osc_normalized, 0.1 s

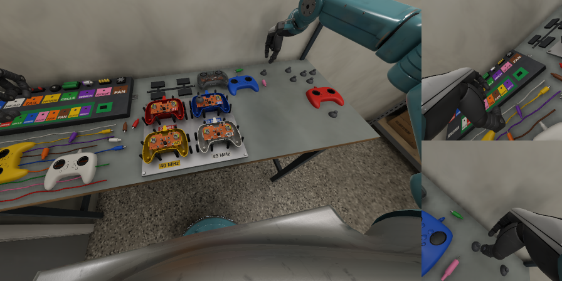R 725 -356 78, -1 0 -100, 100 0 -1, 14, tips 16 27 124, 15 67 125, 7 43 74. L 528 390 142, 0 0 -100, -100 -1 0, 28, tips 16 -17 107, 16 -77 108, 6 -43 74. Base. Camera 199 -13 401, 50 -10 -86, -19 -98 0

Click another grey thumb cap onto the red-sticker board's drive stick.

[0.008, -0.002, -0.038, 0.000, 0.000, 0.000, 0.72, 0.000, 0.000, 0.000, 0.000, 0.000, 0.000, 0.000, 0.000, 0.000, 0.000, 0.000, 0.000, 0.000, 0.000, 0.000, 0.41, 0.000, 0.000, 0.000, 0.000, 0.000, 0.000, 0.000, 0.000, 0.000, 0.000, 0.000, 0.000]
